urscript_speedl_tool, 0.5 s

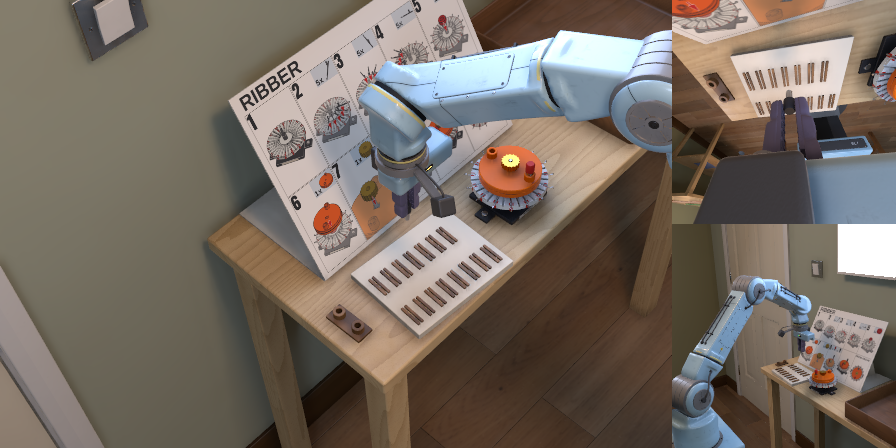R 9 1008 870, -1 100 0, 71 1 70, 11. Camera 1887, -6 77 64, 100 8 0

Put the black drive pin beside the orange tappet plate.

speedl(in_tool([0.003, 0.278, 0.000, 0.00, 0.00, 0.00]), a=5)
rq_move(255)
